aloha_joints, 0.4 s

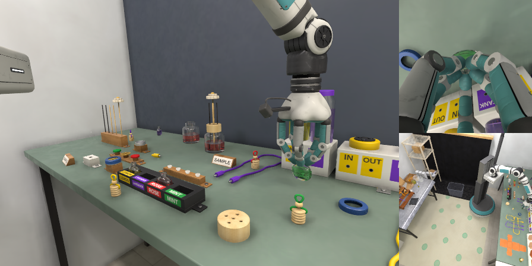R joints -2 60 73 0 46 -35, 714 21 72, 0 0 -100, 80 59 0, 10, tips 0 -13 146, 12 -4 146, 8 11 146, -7 10 146, -12 -4 145. Torso joints 764. Base. Camera 349 -372 249, 30 93 -21, 95 -31 -5
[-0.030, 1.054, 1.271, 0.005, 0.808, -0.609, 0.06, 0.000, -0.013, 0.146, 0.012, -0.004, 0.146, 0.008, 0.011, 0.146, -0.007, 0.010, 0.146, -0.012, -0.004, 0.145, 0.764, 0.000, 0.000, 0.000]

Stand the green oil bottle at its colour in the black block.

[-0.053, 0.801, 1.606, 0.012, 0.732, -0.673, 0.00, 0.000, -0.006, 0.142, 0.001, 0.000, 0.140, 0.001, 0.002, 0.140, -0.001, 0.002, 0.140, -0.002, -0.001, 0.139, 0.764, 0.000, 0.000, 0.000]
